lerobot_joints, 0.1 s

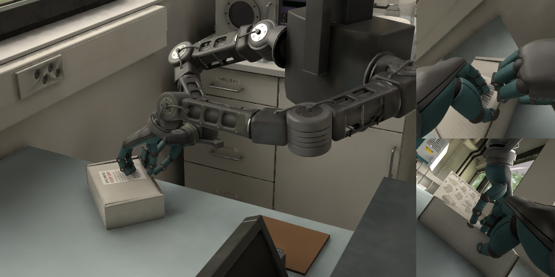R joints 38 67 -76 133 -37 -62 99, 510 -201 65, 73 5 -68, 67 6 74, 20, tips 15 30 124, 21 66 126, 4 65 125, -12 62 121. L joints 84 1 -90 74 66 -55 24, 559 -189 82, 6 4 -100, -59 81 -1, 35, tips 15 -21 124, 20 -69 125, 5 -73 125, -12 -73 122. Torso joints 271. Base. Camera 1294 1048 859, -55 -71 -43, -79 62 -1
{"right_j1.pos": 38.4, "right_j2.pos": 67.2, "right_j3.pos": -76.3, "right_j4.pos": 132.8, "right_j5.pos": -37.4, "right_j6.pos": -62.2, "right_j7.pos": 99.4, "right_grip.pos": 21, "right_thumb_x.pos": 14.9, "right_thumb_y.pos": 30.3, "right_thumb_z.pos": 124.2, "right_index_x.pos": 20.9, "right_index_y.pos": 66.3, "right_index_z.pos": 125.8, "right_middle_x.pos": 3.8, "right_middle_y.pos": 65.0, "right_middle_z.pos": 125.3, "right_ring_x.pos": -12.1, "right_ring_y.pos": 61.6, "right_ring_z.pos": 121.4, "left_j1.pos": 83.9, "left_j2.pos": 1.2, "left_j3.pos": -90.0, "left_j4.pos": 74.1, "left_j5.pos": 66.0, "left_j6.pos": -54.6, "left_j7.pos": 24.1, "left_grip.pos": 36, "left_thumb_x.pos": 15.1, "left_thumb_y.pos": -21.2, "left_thumb_z.pos": 124.5, "left_index_x.pos": 20.1, "left_index_y.pos": -68.8, "left_index_z.pos": 124.6, "left_middle_x.pos": 4.8, "left_middle_y.pos": -72.8, "left_middle_z.pos": 125.3, "left_ring_x.pos": -12.4, "left_ring_y.pos": -72.8, "left_ring_z.pos": 122.0, "t1.pos": 271.1, "forward.pos": 0.0, "left.pos": 0.0, "turn_left.pos": 0.0}

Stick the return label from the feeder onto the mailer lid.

{"right_j1.pos": 37.8, "right_j2.pos": 67.2, "right_j3.pos": -76.8, "right_j4.pos": 132.5, "right_j5.pos": -36.9, "right_j6.pos": -62.1, "right_j7.pos": 100.0, "right_grip.pos": 5, "right_thumb_x.pos": 14.8, "right_thumb_y.pos": 30.6, "right_thumb_z.pos": 124.8, "right_index_x.pos": 20.8, "right_index_y.pos": 62.3, "right_index_z.pos": 124.9, "right_middle_x.pos": 4.7, "right_middle_y.pos": 47.7, "right_middle_z.pos": 118.2, "right_ring_x.pos": -12.4, "right_ring_y.pos": 59.1, "right_ring_z.pos": 120.5, "left_j1.pos": 83.9, "left_j2.pos": 0.0, "left_j3.pos": -89.4, "left_j4.pos": 70.6, "left_j5.pos": 67.5, "left_j6.pos": -54.8, "left_j7.pos": 21.3, "left_grip.pos": 42, "left_thumb_x.pos": 15.5, "left_thumb_y.pos": -20.5, "left_thumb_z.pos": 124.5, "left_index_x.pos": 20.1, "left_index_y.pos": -80.7, "left_index_z.pos": 126.2, "left_middle_x.pos": 4.3, "left_middle_y.pos": -73.2, "left_middle_z.pos": 125.6, "left_ring_x.pos": -12.4, "left_ring_y.pos": -72.8, "left_ring_z.pos": 122.0, "t1.pos": 270.1, "forward.pos": 0.0, "left.pos": 0.0, "turn_left.pos": 0.0}
